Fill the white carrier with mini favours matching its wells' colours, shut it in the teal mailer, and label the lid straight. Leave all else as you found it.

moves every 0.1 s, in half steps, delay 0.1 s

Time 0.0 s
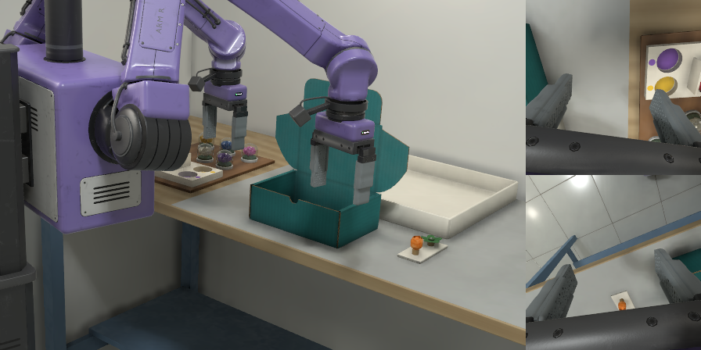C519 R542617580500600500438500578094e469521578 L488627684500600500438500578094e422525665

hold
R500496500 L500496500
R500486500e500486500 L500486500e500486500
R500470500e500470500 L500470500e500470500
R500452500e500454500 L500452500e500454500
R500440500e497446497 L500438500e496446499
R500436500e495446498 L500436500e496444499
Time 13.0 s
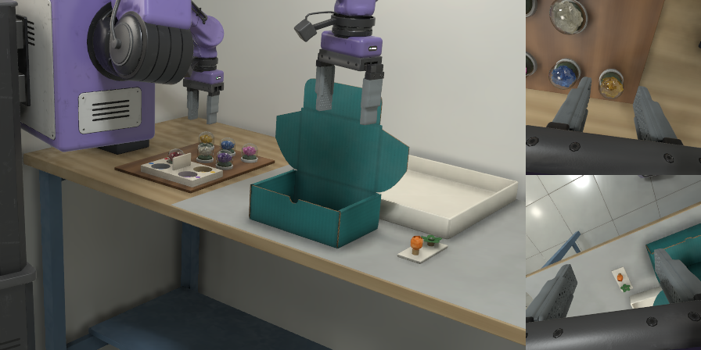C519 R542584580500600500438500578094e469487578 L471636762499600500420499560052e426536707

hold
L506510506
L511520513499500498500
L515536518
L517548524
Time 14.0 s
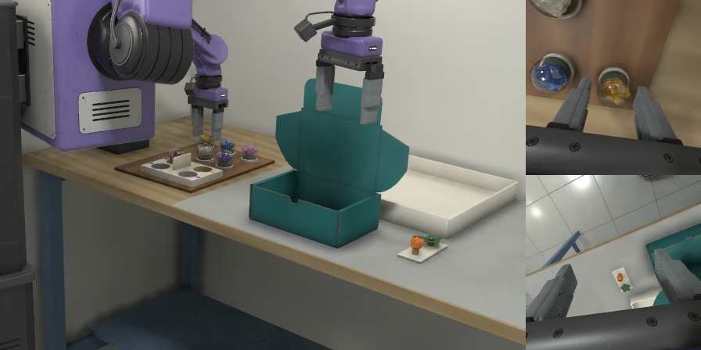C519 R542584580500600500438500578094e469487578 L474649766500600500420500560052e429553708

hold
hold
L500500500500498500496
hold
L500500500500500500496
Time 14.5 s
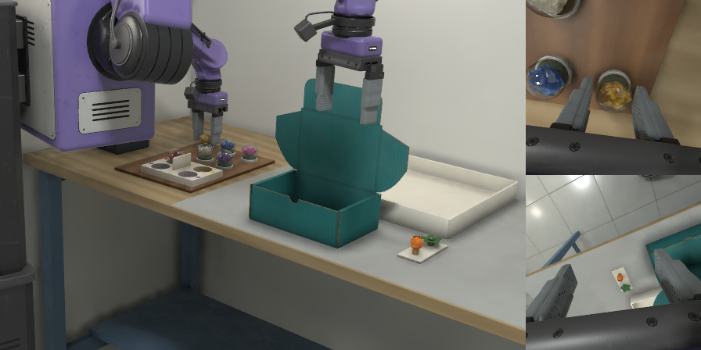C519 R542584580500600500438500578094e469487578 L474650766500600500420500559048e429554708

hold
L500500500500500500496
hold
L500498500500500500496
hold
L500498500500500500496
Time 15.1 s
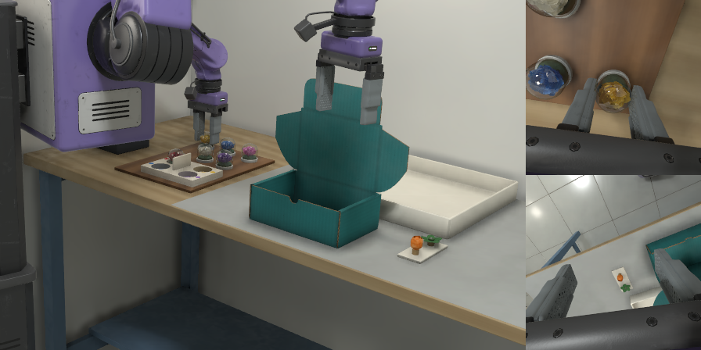C519 R542584580500600500438500578094e469487578 L474650766500600500420500560040e429554708

L500500500500500500505
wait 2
L500486500
L499470498
L501442496
L499424485
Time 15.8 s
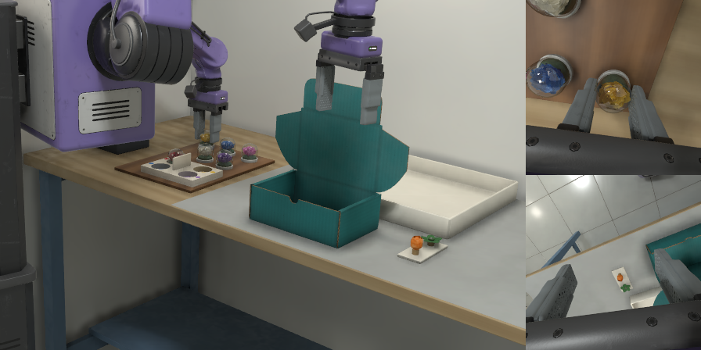C519 R542584580500600500438500578094e469487578 L474647766500600500420500560040e429550708

L501418461
L502430432
L503456398
L503478374
L502494360
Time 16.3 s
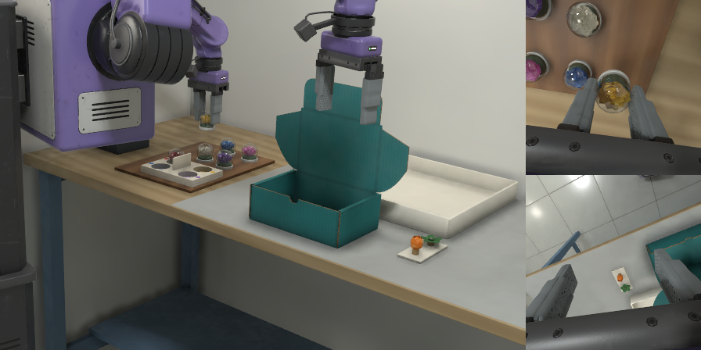C519 R542584580500600500438500578094e469487578 L475634754501600500420500560040e428528703

L503500357e511426447
L503502357e515436446
L504504359e518446443
L502508366
L503514380
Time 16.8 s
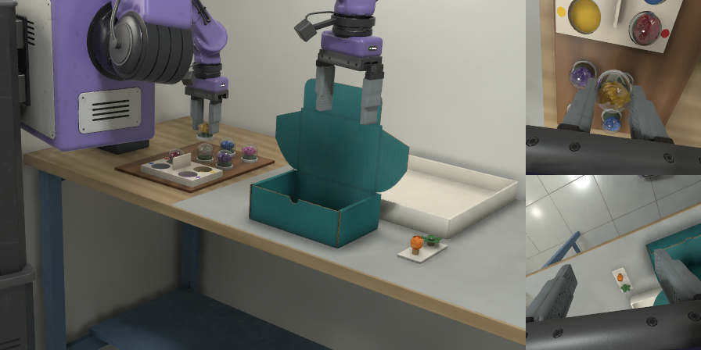C519 R542584580500600500438500578094e469487578 L476634725500600500420500560040e432514691

L502514408
L502514438
L500508468
L500506487
hold
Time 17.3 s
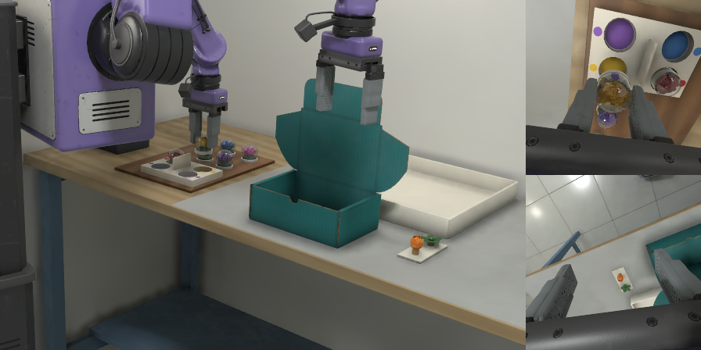C519 R542584580500600500438500578094e469487578 L476636709500600500420500560040e435512685

hold
hold
L500506500
L500514500
L498532501
L500546500502500499500
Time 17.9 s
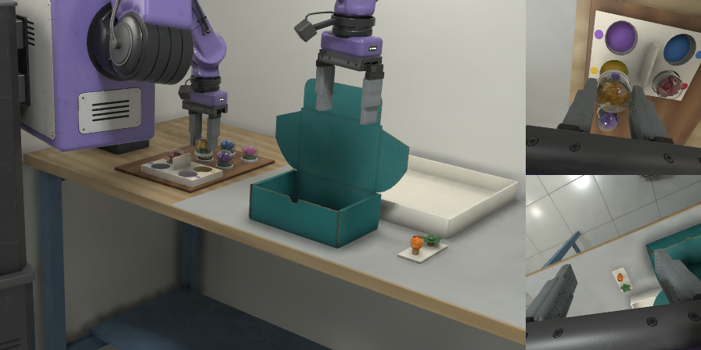C519 R542584580500600500438500578094e469487578 L476637709500600500420500560040e435513685

L497554499
L500550500
L500538500
L500528500
hold
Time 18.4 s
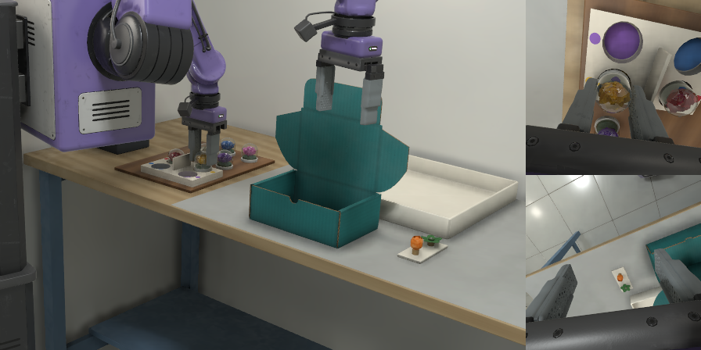C519 R542584580500600500438500578094e469487578 L476647709500600500420500560040e439520687

L500506500500500500510
L500500500500500500507
hold
hold
hold
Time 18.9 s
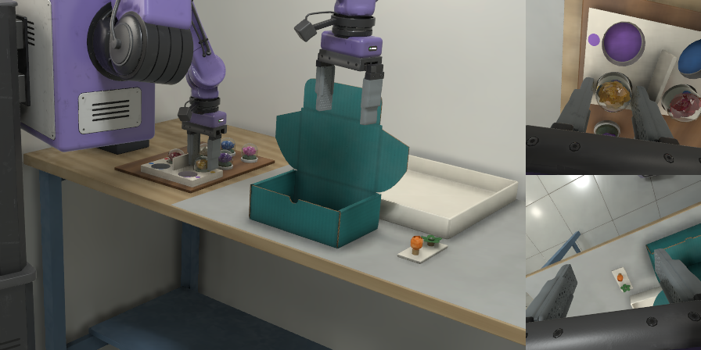C519 R542584580500600500438500578094e469487578 L476649709500600500420500560047e440521687

hold
L500490500
L500478500
L502456506
L503440514500500500505
L509436537
L513446563
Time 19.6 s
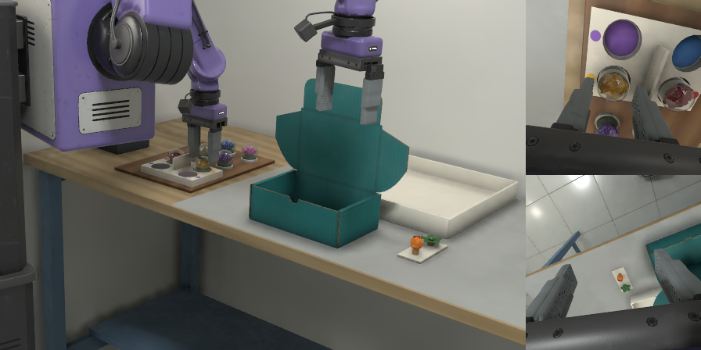C519 R542584580500600500438500578094e469487578 L477642710500600501420500560052e437515687

L521466590
L524484606
L525496616
L526498618
L526498618
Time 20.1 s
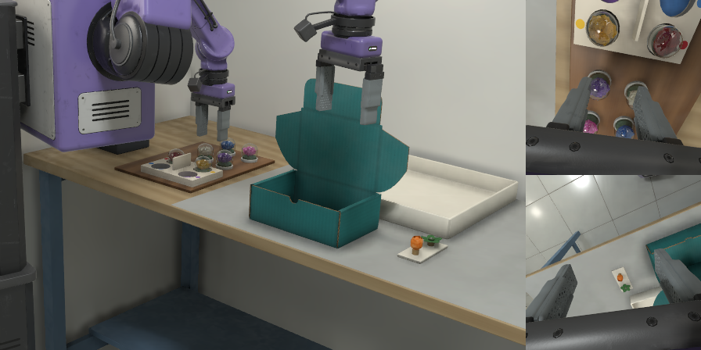C519 R542584580500600500438500578094e469487578 L481636730500600500420500560052e434522695

L525498610
L520500588
L515500562
L507500533
hold
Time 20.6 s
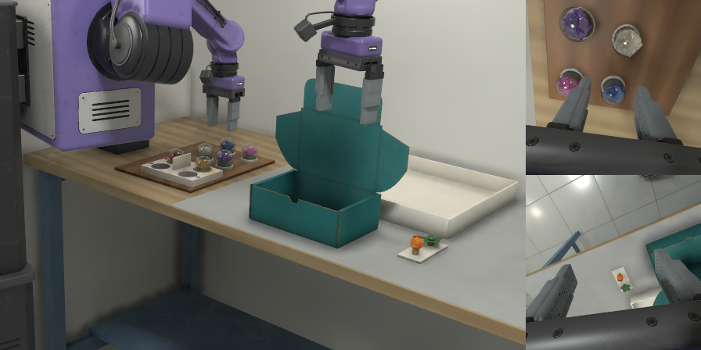C519 R542584580500600500438500578094e469487578 L485636749500600500420500560052e434535701

hold
hold
hold
hold
L505510507
L511520513
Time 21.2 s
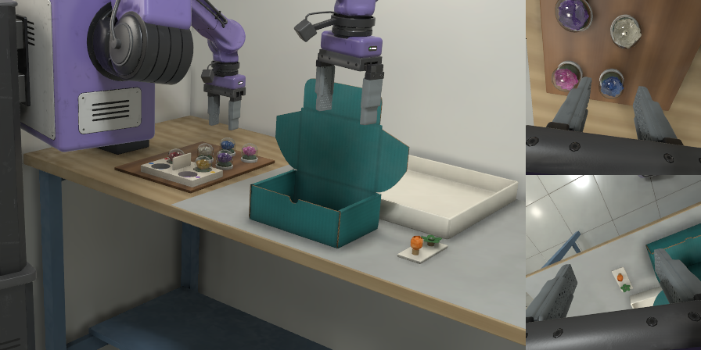C519 R542584580500600500438500578094e469487578 L486636750500600500420500560052e434535702

L515538520
L519548523
L513556519
L506554513500500500500
L501546504
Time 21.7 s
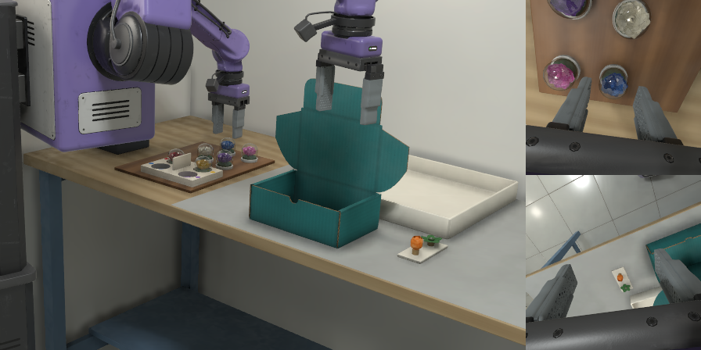C519 R542584580500600500438500578094e469487578 L488644754500600500420500560052e436549703

L500536500
hold
hold
hold
L500500500500500500496
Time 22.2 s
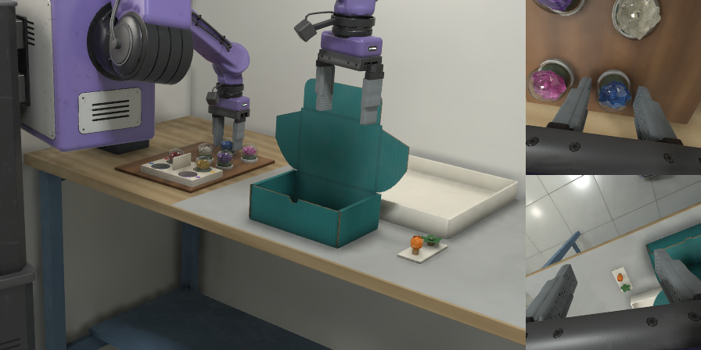C519 R542584580500600500438500578094e469487578 L488650754500600500420500560052e437553702

hold
L500500500500500500496
hold
L500500500500500500496
hold
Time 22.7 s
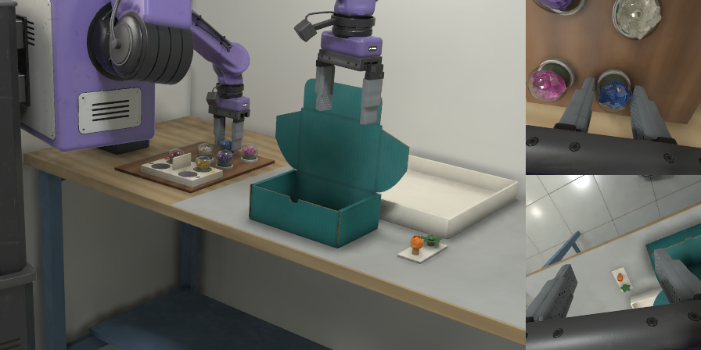C519 R542584580500600500438500578094e469487578 L489650754500600500420500560044e437553702

L500500500500500500496
hold
L500500500500500500496
L500500500500500500505
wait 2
L500486500
L500470500
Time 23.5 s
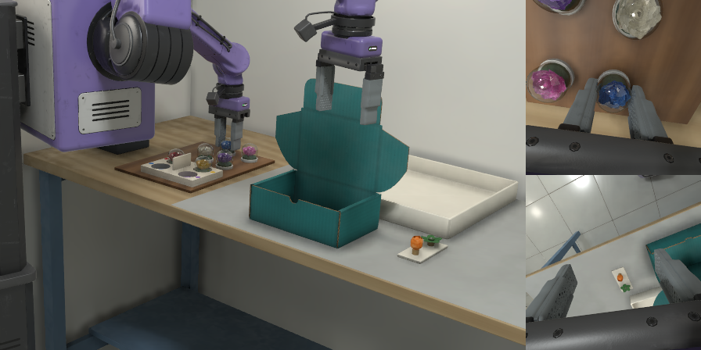C519 R542584580500600500438500578094e469487578 L489650754500600500420500560039e437554702

L497442497
L490424491
L475420471
L456430447
L433456424
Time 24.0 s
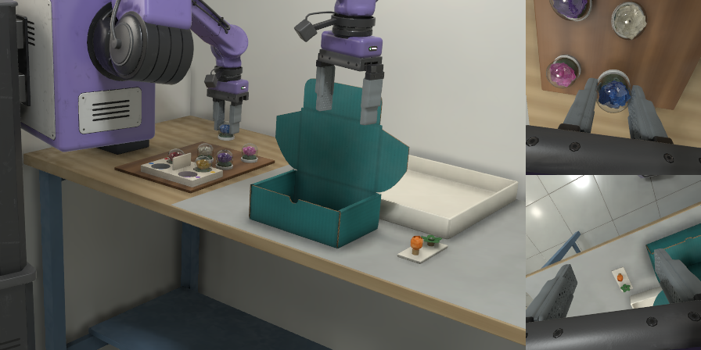C519 R542584580500600500438500578094e469487578 L487638752500600500420500560039e435541702

L419476405e458384476
L408494394e459398472
L405500391e462412469
L405504391e469424464
L408506392e472434463
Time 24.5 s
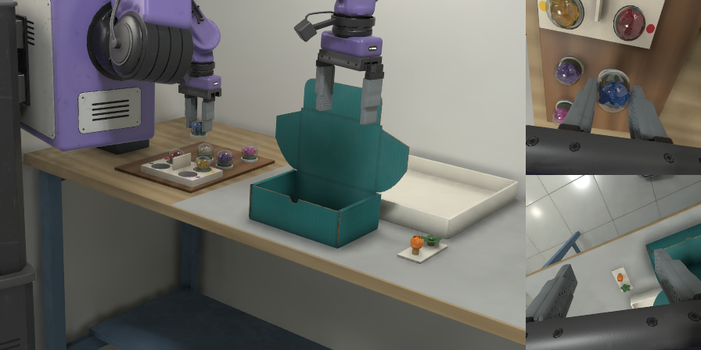C519 R542584580500600500438500578094e469487578 L468634730501600501420500560039e426514695

L414510399
L422512409
L440514432
L458514453
L479510476
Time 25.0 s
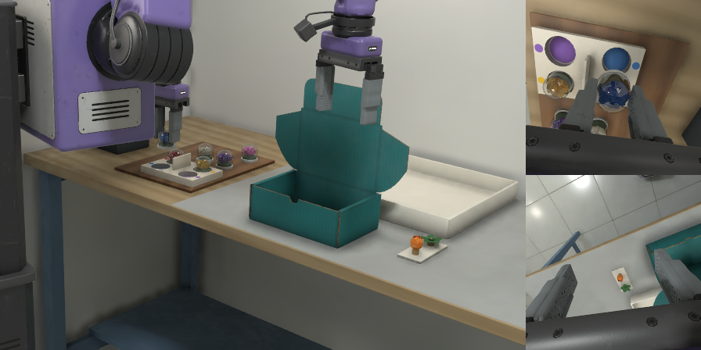C519 R542584580500600500438500578094e469487578 L453636713500600500420500560039e423506690

hold
hold
hold
L500506500
L498516501
L498534501
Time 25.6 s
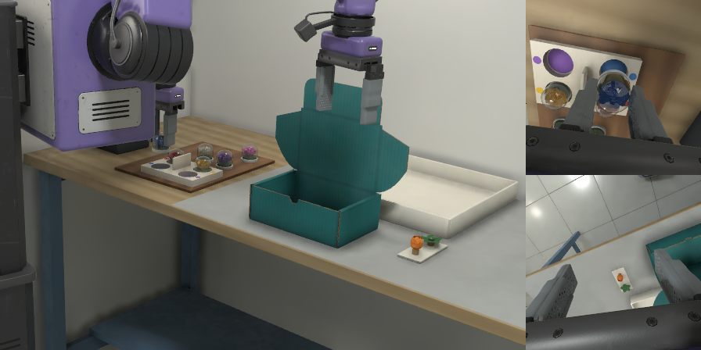C519 R542584580500600500438500578094e469487578 L452637711500600500420500560039e424506690

L500548500
L500552500
L500548500
L500538500
L499526498
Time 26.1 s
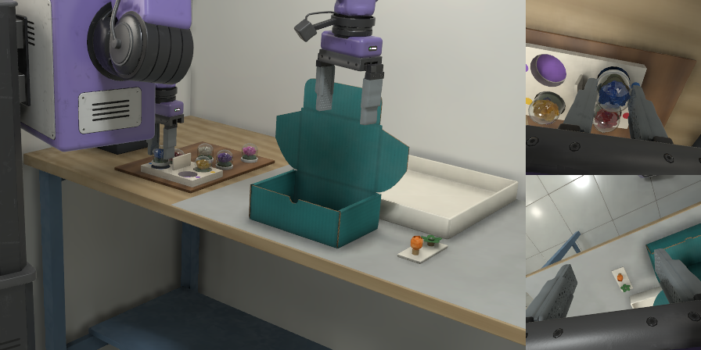C519 R542584580500600500438500578094e469487578 L452646711500600500420500560039e428513693

L500514500
L500506500500500500510
L500502500500500500508
hold
hold
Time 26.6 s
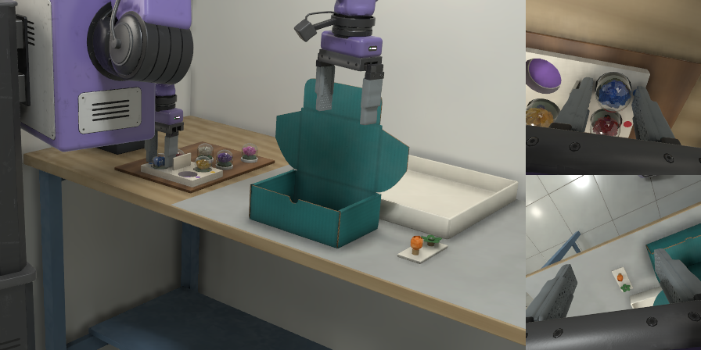C519 R542584580500600500438500578094e469487578 L451649711500600500420500560047e429515694

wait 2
L500488500
L502476499
L508454504
L519438506500500500505
L543436515
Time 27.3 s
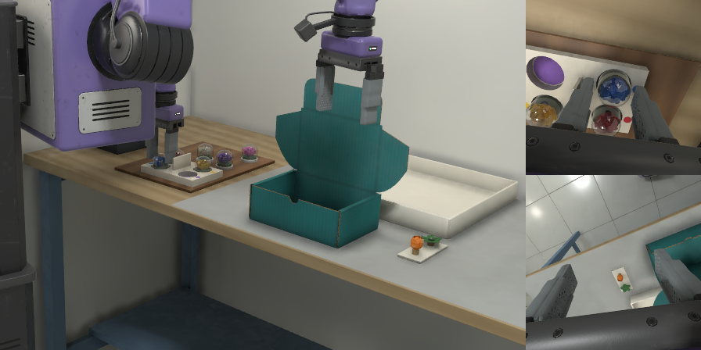C519 R542584580500600500438500578094e469487578 L452646711500600500420500560047e428513693

L570446525
L597466534
L614484541
L620496541
L615500539
